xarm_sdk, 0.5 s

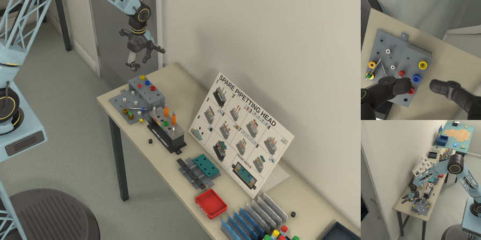R 696 83 154, -1 -1 -100, 93 36 -1, 28, tips 0 -27 158, 30 124 157, 0 24 160, -30 124 158. Base. Camera -86 -1351 1509, 39 57 -72, 82 -57 0
arm.set_servo_cartesian([696.3, 83.4, 153.6, -179.5, 0.3, 111.2])
arm.set_gripper_position(158)
arm.move_thumb(0.0, -27.2, 157.7)
arm.move_index(30.3, 124.4, 157.3)
arm.move_middle(0.0, 24.4, 160.1)
arm.move_ring(-30.3, 123.5, 158.1)
base.move(0.0, 0.0, 0.0)

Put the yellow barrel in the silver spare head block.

arm.set_servo_cartesian([697.5, 88.9, 88.8, -179.8, 0.1, 111.2])
arm.move_thumb(0.0, -27.1, 157.7)
arm.move_index(30.3, 124.6, 157.0)
arm.move_ring(-30.3, 125.8, 156.5)
